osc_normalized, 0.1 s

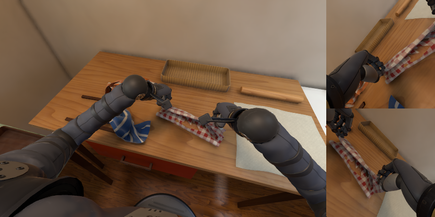R 440 -100 965, 7 1 -100, 99 15 8, 0, tips 17 47 121, 23 58 126, 4 54 123, -12 51 121, -27 53 109. L 497 115 938, 7 -3 -100, -92 38 -8, 0, tips 16 -47 121, 23 -57 125, 4 -54 124, -13 -51 122, -27 -52 109. Base. Head 15 52. Camera 123 19 1408, 60 16 -79, 26 -97 0

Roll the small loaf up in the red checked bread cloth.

[-0.041, 0.011, -0.011, -0.002, 0.002, 0.005, 1.00, 0.000, 0.000, 0.000, 0.000, 0.000, 0.000, 0.000, 0.000, 0.000, 0.000, 0.000, 0.000, 0.000, 0.000, 0.000, -0.028, 0.006, -0.003, 0.011, 0.010, -0.007, 1.00, 0.000, 0.000, 0.000, 0.000, 0.000, 0.000, 0.000, 0.000, 0.000, 0.000, 0.000, 0.000, 0.000, 0.000, 0.000, 0.000, 0.000, 0.000, 0.000, 0.000]
